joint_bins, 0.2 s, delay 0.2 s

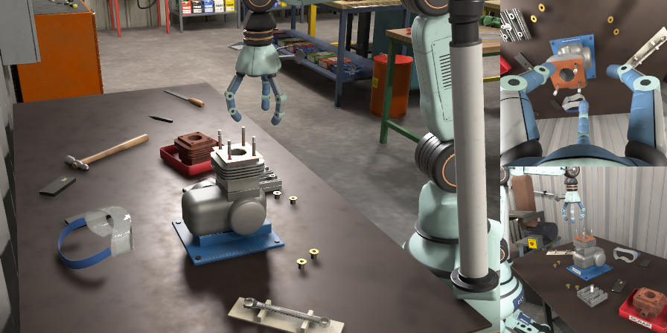R joints -26 -3 89 -5 85 -68, 358 158 318, -1 -2 -100, -7 100 -1, 83, tips 0 -55 147, 41 24 147, -40 23 147. Torso joints 207. Base. Camera -22 1242 711, 32 -86 -41, -94 -34 0

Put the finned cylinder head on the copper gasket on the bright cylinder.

141 127 131 130 124 114 89 128 135 128 123 125 128 133 125 128 128 128 128 128
